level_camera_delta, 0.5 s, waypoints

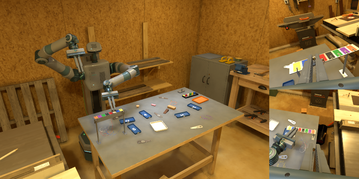R -404 416 1339, 30 82 -50, -86 0 -51, 9. L -177 693 1246, 26 40 -88, -96 0 -28, 9. Base. Camera 909, -1 39 92, 100 3 0

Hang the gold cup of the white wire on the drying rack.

R500500499500500500497 L501503499501500500515 B500500500
